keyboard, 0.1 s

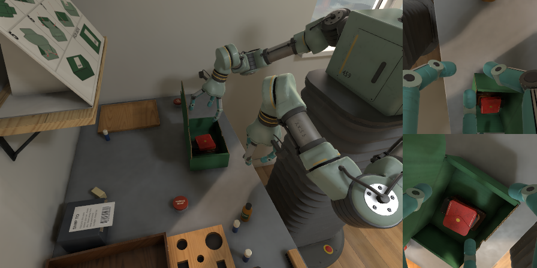R 29 555 759, -30 95 -5, 94 30 15, 103, tips 0 -59 147, 52 30 147, -52 30 147. L 176 513 463, -6 100 3, -70 -2 -72, 39, tips 0 28 147, 24 -14 146, -24 -14 147. Base. Camera 696, 2 67 74, 100 -2 0

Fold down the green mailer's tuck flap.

R> s5 q1 x1 B 2 3 -0.8
